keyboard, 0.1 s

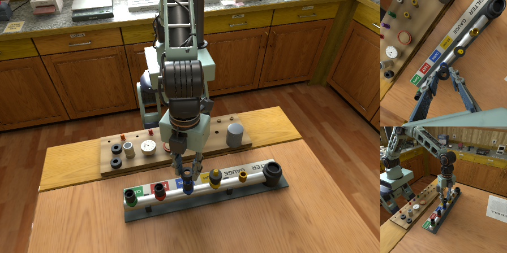R -18 548 386, 0 100 1, 93 0 -37, 33. Base. Camera 694, -1 71 70, 100 2 0

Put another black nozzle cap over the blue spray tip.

> f8 w1 x6
